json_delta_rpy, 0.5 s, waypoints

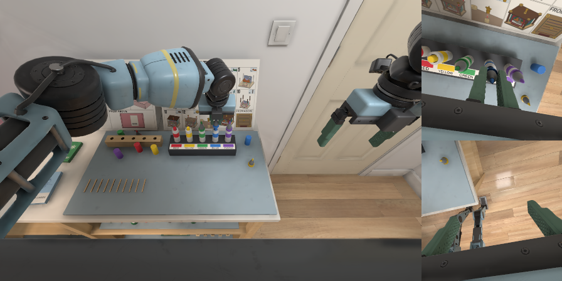R 390 -313 1096, 1 0 -100, 0 -100 0, 110. L 598 -19 957, 25 0 -97, -1 -100 0, 17. Base. Head 0 50. Camera 140 -1 1395, 64 0 -77, 0 -100 0

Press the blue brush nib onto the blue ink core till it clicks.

{"right": {"position": {"x": -0.3, "y": 0.1, "z": 0.4}}, "left": {"position": {"x": 2.6, "y": -0.6, "z": -0.2}, "rotation": {"roll": 0.0, "pitch": -0.4, "yaw": 0.0}, "grip": 0.00}, "base": {"forward": -0.1, "left": 0.0, "turn_left": 0.0}}
